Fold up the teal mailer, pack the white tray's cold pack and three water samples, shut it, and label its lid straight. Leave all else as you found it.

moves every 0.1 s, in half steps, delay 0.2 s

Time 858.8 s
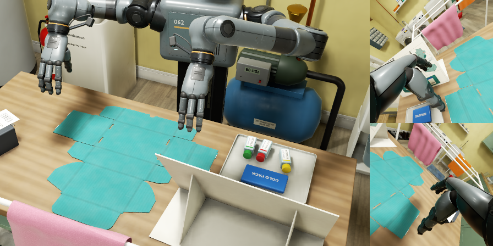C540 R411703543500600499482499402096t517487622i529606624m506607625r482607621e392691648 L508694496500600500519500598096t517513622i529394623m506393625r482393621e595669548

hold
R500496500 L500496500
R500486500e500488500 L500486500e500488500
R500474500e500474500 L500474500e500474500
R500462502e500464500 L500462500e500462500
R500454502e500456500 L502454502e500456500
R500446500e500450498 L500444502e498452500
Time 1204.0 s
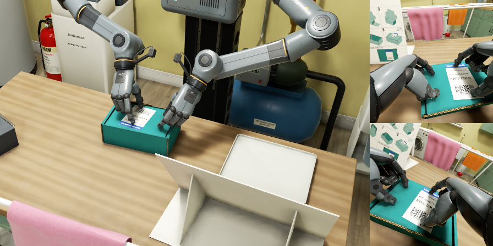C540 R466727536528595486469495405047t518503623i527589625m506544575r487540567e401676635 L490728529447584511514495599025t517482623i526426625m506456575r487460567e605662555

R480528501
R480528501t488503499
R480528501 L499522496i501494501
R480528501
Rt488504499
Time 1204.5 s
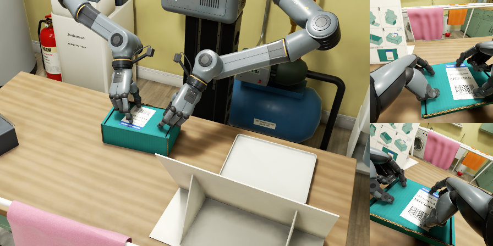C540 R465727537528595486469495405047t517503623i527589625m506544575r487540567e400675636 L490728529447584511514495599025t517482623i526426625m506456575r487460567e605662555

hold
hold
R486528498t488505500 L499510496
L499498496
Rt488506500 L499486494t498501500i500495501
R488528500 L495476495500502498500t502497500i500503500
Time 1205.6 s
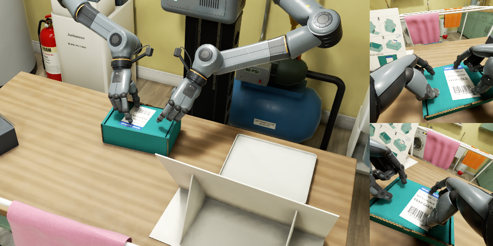C540 R464727537529595487468497405046t512504623i527589625m506544575r487540567e400675637 L489723530450586509521502598023t516480623i526427625m506456575r487460567e606660555

R461490518498504488500t507496501e481474542 L490494513472524498500t501500500i500501500m500501500r500499500e498498500
R452498519498506488500t509494501e483470546 L492494513472524498500t501495499i500505499m500500499r500500499e502504500
R453502515498506488500t508495500 L492496513474524496500t500502501i500497501m500500501r500500501e502504502
R470512509t505497500 L490498511474524496500
R489522504 L490496511474526496500
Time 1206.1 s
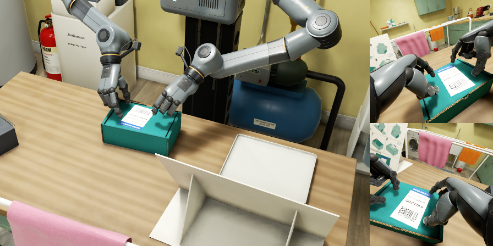C540 R456724539538591483463498407044t512506624i527589625m506544575r487540567e396670645 L486722533454589497542525587014t517475623i525433624m506456575r487459566e605660554

R498528502 L490496513474526498500t500501500
R498526500 L492496513472524498500
R498518502 L492498513472524498500
L490500513474524496500
Rt498501500 L490500511474524496500
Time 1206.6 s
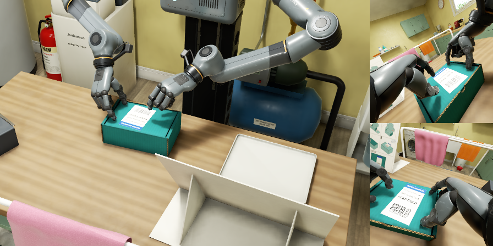C540 R452728541540590482462499408048t518502623i527589625m506544575r487540567e396670649 L484720536455588484562543566017t517476624i526431625m506456575r487460567e606662555

L492500511476524496500
Rt497502500 L495508507486516498500
L496516501e496508499
Rt496502500 L496518499500500502500e494510499
R502516500 L496518497
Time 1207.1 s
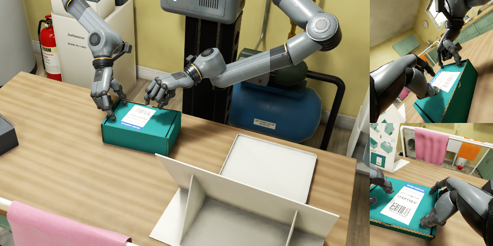C540 R452728541541590483462500407047t519503623i527589625m506544575r487540567e396670649 L482720539454585474574553542017t517477624i526431625m506456575r487460567e606663556

L498520498
L496518499
Rt496502501 L498512500
hold
hold
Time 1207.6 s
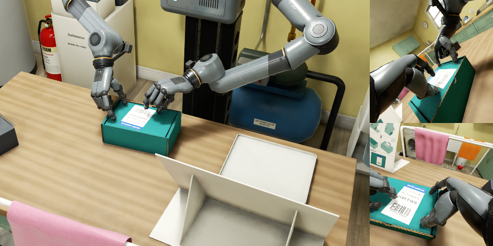C540 R452728541541590483462500407047t518503623i527589625m506544575r487540567e396670649 L481724539453584474574554541016t517476623i526431625m506456575r487460567e605667556

Lt500503500
Rt496501500 Lt500504501
hold
Rt496501499 Lt500505501
L499508496
L498512498
L494512499t500506501
Rt496501500 L488512500
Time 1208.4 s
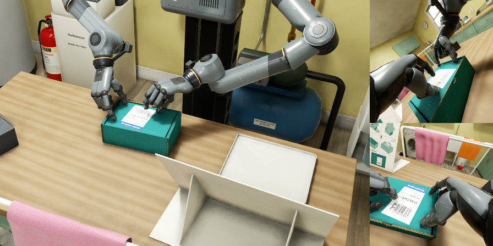C540 R452728541541590483462500407046t517504623i527589625m506544575r487540567e396670649 L481725539453584474574554541015t517474623i526431625m506456575r487460567e605667556

L484512499t501507501
L484512501
L484512501t502507501
L484512501t503507501
L482512501t504507502
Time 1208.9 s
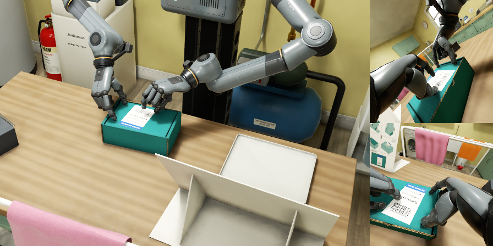C540 R452728541541590483462500407046t516504623i527589625m506544575r487540567e396670649 L479725540453585474574553541015t515475623i526431625m506456575r487460567e603668555

L479514503
Lt506504502
Rt498500500 Lt508502501
R496518499 Lt509502501
Rt499500500 Lt510501501
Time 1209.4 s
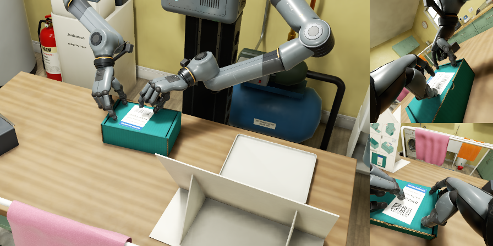C540 R453728541541590483462500407046t516504623i527589625m506544575r487540567e396670648 L477724540454585473574553541020t512480624i526431625m506456575r487460567e601668554

R496518499 L488518502t511500501
L488514502502500502500t512500501
Rt499501500 L488512502t513499501
R498518500 L485512504t513498501
L483512505t513497500
Lt513496500
Lt514494500
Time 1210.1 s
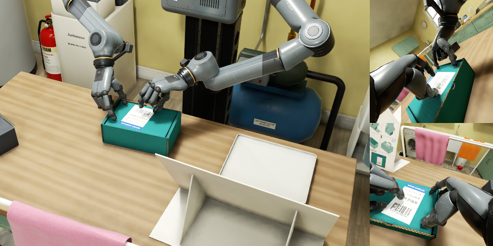C540 R452728541541590483462500407046t517504623i527589625m506544575r487540567e396670649 L477724540455585473575553541021t514481624i526431625m506456575r487460567e601667554

Rt499502501 Lt514493500
Lt515492500
L485512506
R498520500 L487510506t515491499
R500524500498502500500t500503500 L489504504
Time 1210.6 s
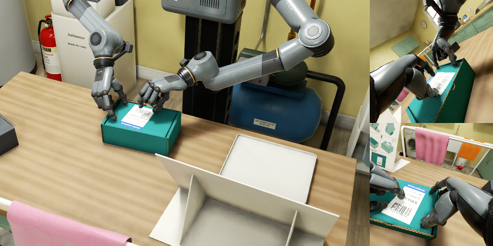C540 R452728541540590483462500407046t517504624i527589625m506544575r487540567e396670649 L477724540455585473575553541021t515481624i526431625m506456575r487460567e600667553

L489500504t512492498
Rt500504500 L489498504t511491498
Rt500505500 L491498507t510490498
Lt509489498
Rt501506501 Lt508489498
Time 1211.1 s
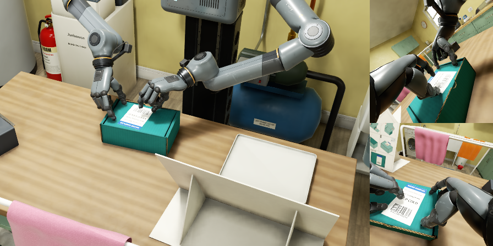C540 R452728541541590484462501407048t516502623i527589625m506544575r487540567e396670649 L477724539455585473575553541020t519480624i526431625m506456575r487460567e601667554

hold
Rt501506501 Lt507489498
L489500504e495498495
Rt501507501 L491496505t506489498
L491496503
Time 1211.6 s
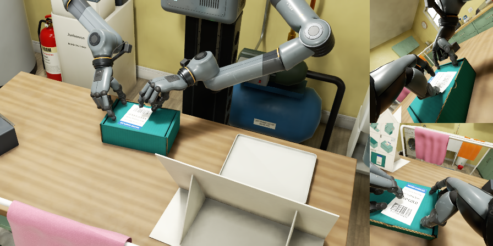C540 R452728541541590484462501407047t517503623i527589625m506544575r487540567e396669649 L477723540454585473575553541018t519478624i526431625m506456575r487460567e601667554

R502522498 L494498501t505490498
hold
Lt503493499
Lt503494499
Rt500507500 Lt502495500
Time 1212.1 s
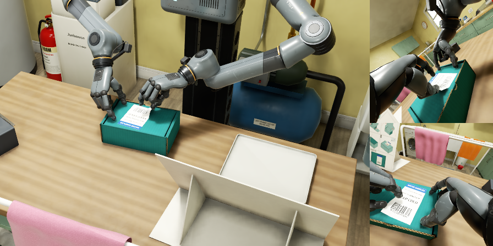C540 R452728541541590484462501407046t517504624i527589625m506544575r487540567e396670649 L477722540454585474574553541014t520474623i526431625m506456575r487460567e601665553

hold
L492502497t502496500
L491498494t502497499
Rt500507501 L491496493t501497499
L491498493
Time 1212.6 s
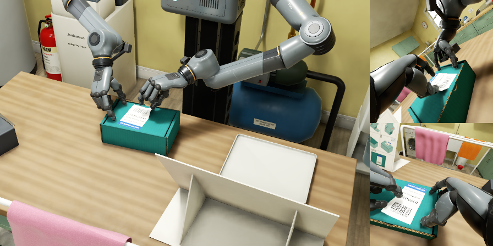C540 R452728541541590484462501407046t517504623i527589625m506544575r487540567e396670649 L477722540454585474574553541014t519474624i526431625m506456575r487460567e601665553

L491498491t500496499
L491496491
L490496488
L490498488t499493499
L493500491t498494499
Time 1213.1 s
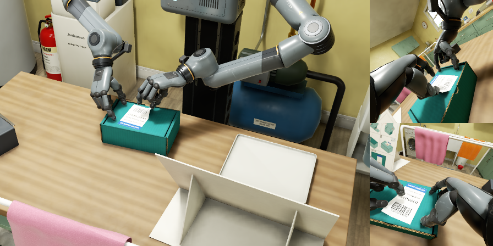C540 R452728541541590484462501407046t517504624i527589625m506544575r487540567e396670649 L476720540454585474574553541018t519478624i526431625m506456575r487460567e600665553

Lt498495499
Rt498505500
Lt497496499
Rt497505500 L499504492
R502522498500502502500 L507508493
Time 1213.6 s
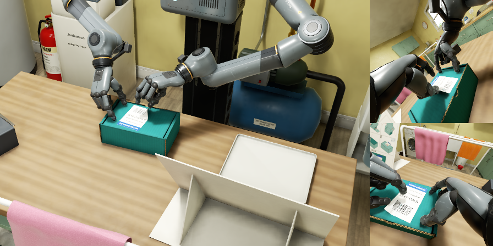C540 R452728541541590484462501407044t519506624i527589625m506544575r487540567e396670649 L475719539454585474574553541015t519475623i526431625m506456575r487460567e600665552

R502522498502502500500 L515512492t498497499
R500524498502502500500t497504500 L520510499t500502500
R500524498504502501500t497504500 L520506503t501504501
R500524498506500501500 L513504510
R500526498506500499500t497504500 L504504515
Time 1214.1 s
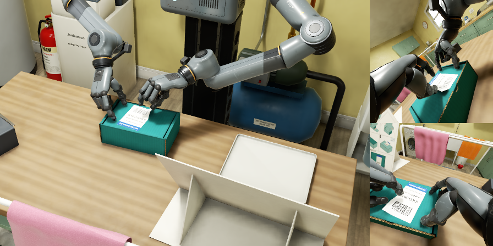C540 R452728541542590484462501408045t518505624i527589625m506544575r487540567e396670648 L478721539454585474574553541013t516472623i526431625m506456575r487460567e602665554

L497504516t500501500
L491504517
L486504514
Ri500501501 L482504511e479502491
L477506506
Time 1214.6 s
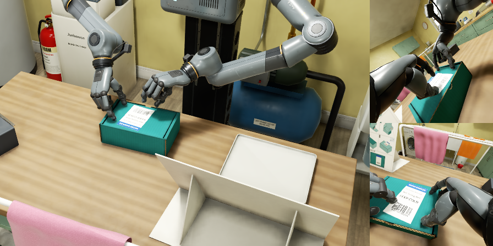C540 R452728541542589484461502408044t517505623i527589625m506544575r487540567e396670648 L479721544453584474574554541016t517476623i526431625m506456575r487460567e604666555

Rt497503500 L476506500
L474506498
L476504498
Rt498503500 L484504497
Ri500502500
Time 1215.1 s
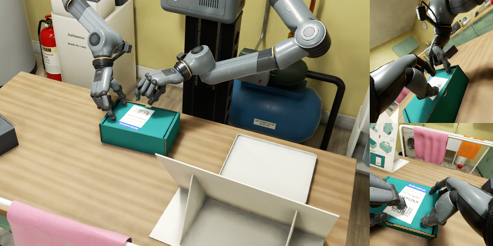C540 R452728541542589484461501408044t517505623i527588625m506544575r487540567e396670648 L473722547453585474574553541017t517476623i526431625m506456575r487460567e598668552

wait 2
Rt498502500i500502500
hold
Ri500503500 L500504490
L500506488
hold
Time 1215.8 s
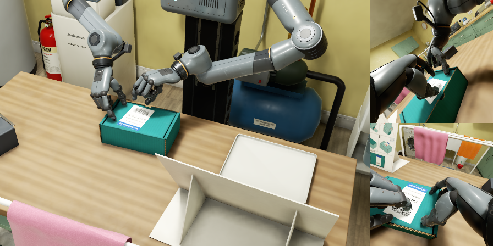C540 R452728541542589484461502408044t517505623i527588625m506544575r487540567e396670648 L471722547453585474574553541017t517476623i526431625m506456575r487460567e596669552

Rt498501500
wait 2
L498506500
Ri500504500 L499510504
L500514502
L499516496
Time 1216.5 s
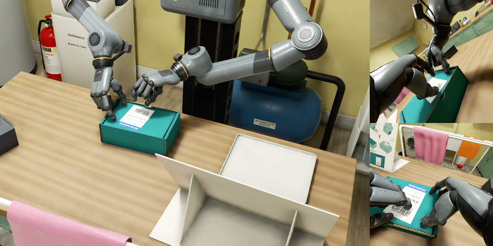C540 R452728541542589484461502408044t517505623i527588625m506544575r487540567e396670648 L471723546453585474574553541017t517476623i526431625m506456575r487460567e596669552

L498512489
Rt498500500 L494506487
L494504485
Rt498500499 L494502485
L496504487
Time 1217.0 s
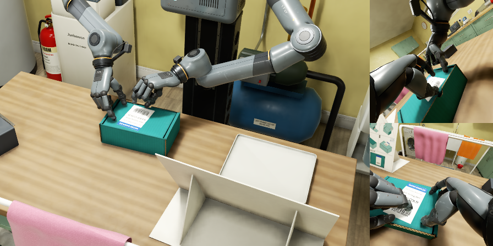C540 R452728541542589484461502408044t517505624i527588625m506544575r487540567e396670648 L471725546453585474574553541016t517476623i526431625m506456575r487460567e596671552

Ri500505499 Lt499501501
Rt498500500
Lt499502501
hold
Ri500504500
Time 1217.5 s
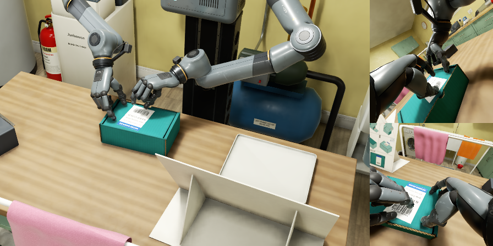C540 R452728541542589484461502408045t517505623i527589624m506544575r487540567e396670648 L471724545453585474574553541016t517476624i526431625m506456575r487460567e595671552

hold
Lt499502500
L497506491
Rt499500501i501504501
hold
L497504491
Rt499499500 L497500491t499502499
L497496491
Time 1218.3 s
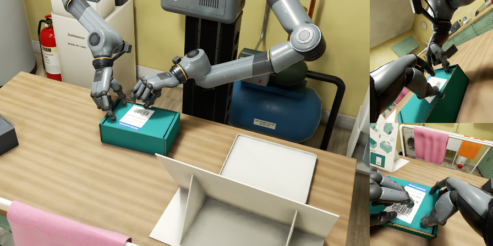C540 R452728541542589484461502408044t517506624i527589625m506544575r487540567e396670648 L471724545454585474574553541017t517476624i526431625m506456575r487460567e595671552

Ri500503500 L497492493
Rt500504500i500497500m500500499r500500499 L497492491t500499500
Rt500508500i499493500m500500497r500500497 L498494489
Ri499492500 L496494489
R502526500t500506500i500494500m500500497r500500497 L495494491
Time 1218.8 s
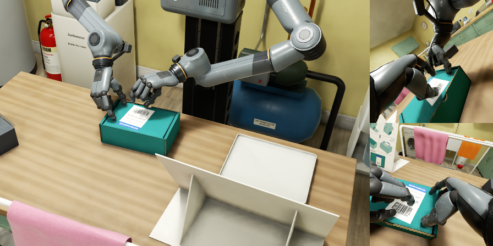C540 R452728541542589484461501408044t517505624i527588625m506544574r487540567e396670648 L470722544453585474574553541018t516478623i526431625m506456575r487460567e595670552

Rt500503500i500496500m500500497r500500497 L497496493
Rt500501500i500498500m500500497r500500497
Ri500499500r500501498 L499502496
Rt499500500r500501500
Rt499499500i500500501m500500501r500500501 L500504498
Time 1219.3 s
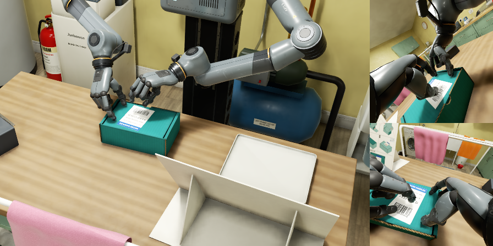C540 R452728540542589484462502408043t518506624i527587625m506544569r487540561e396670648 L470721543454585474574553541017t516477623i526431625m506456575r487460567e595669551

Rm500500502r500500502 L505504505
Rm500500503r500499502 L508506513
Ri500501500r500500502 L510512516
Rt499498500m500500502r500500502 L508518513
L503522507
Rm500500501 L500524498
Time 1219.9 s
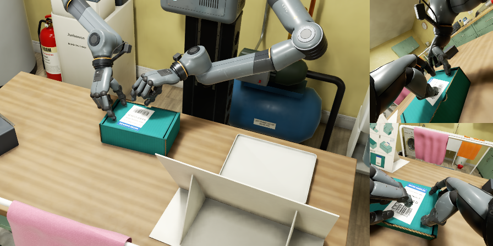C540 R452728540542589484461501408043t518506624i527587625m506544571r487540563e396670648 L471722546453585474574553541017t516477623i526431625m506456575r487460567e596670552

L497518491
Rm500500501 L494512485t500501501
L491510480
Rr500500501 L491510480t500504501e491496494
L493510481e493496495
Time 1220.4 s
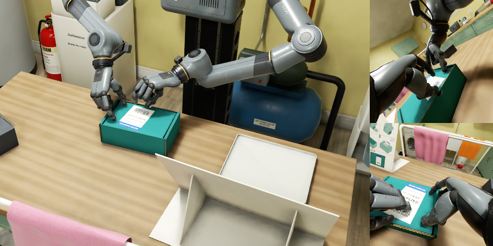C540 R452728541542590484462502408043t518507624i527588625m506544573r487541565e396670648 L472725546453585474574553541014t517474623i526431625m506456575r487460567e596672553

L493512479t499505501
L495512481t498505501
Lt497506501
Lt496507501
Lt496508501
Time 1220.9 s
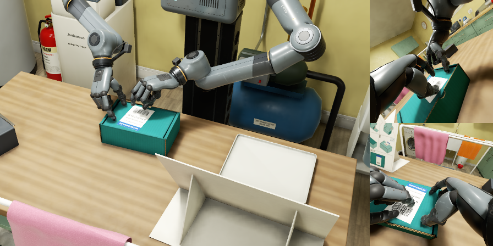C540 R452728541542590484462502408043t518507624i527588625m506544573r487541565e396670648 L470725544453585474574553541013t519473623i526431625m506456575r487460567e595671552

hold
Lt496509501
L500512490500496500500t495509501
L500508490498484500500t495510501
L499502492496470501500
L501498494495464503500t496510501
L503496496495464503500t497508501
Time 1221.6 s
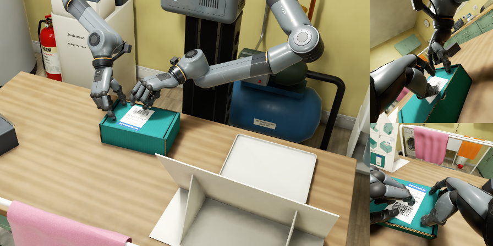C540 R452728541542590484462502408043t518507624i527588625m506544573r487541565e396670648 L470724543455584470570554546016t517476623i526431625m506456575r487460567e594672552

L500496500495462503500e463538504
L499498504495462503500t500503501
L499500506495462503500t501501500
L499500508493462503500t502498500
L499502508493464503500t503494499e447542516
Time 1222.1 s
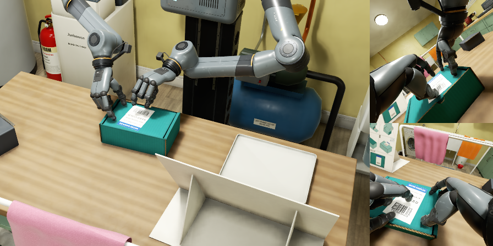C540 R452728540542589484462502408043t518506624i527587625m506544573r487541565e396670648 L471723543465581453549558565024t513484625i526431625m506456575r487460567e586682554

L499508508496468501500t502494499
L499514504498480502500
L500516500
L501512496
Lt501500500
